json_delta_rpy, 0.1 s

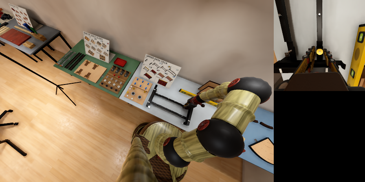R 495 -154 66, 1 0 -100, 100 3 1, 32. Base. Camera 32 215 1057, 36 18 -92, 44 -90 0

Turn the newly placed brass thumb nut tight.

{"arm": {"rotation": {"roll": -0.1, "pitch": -0.1, "yaw": 13.2}, "grip": 0.00}}
